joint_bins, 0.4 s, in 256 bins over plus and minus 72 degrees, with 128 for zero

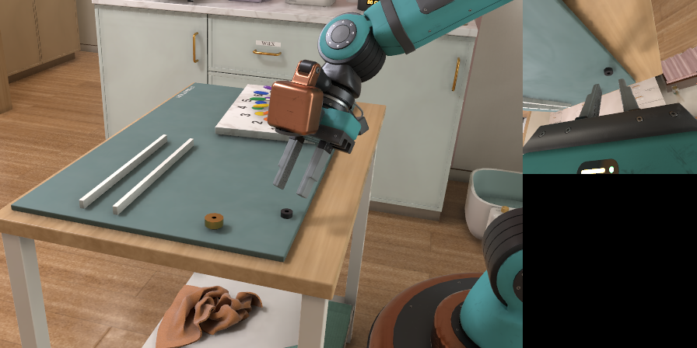R joints -6 -20 143 45 49 -91, 431 156 778, 21 55 -81, -94 35 0, 32. Camera 254 881 1138, 27 -87 -42, -95 -31 4

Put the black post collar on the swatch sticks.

125 132 131 133 121 124 74
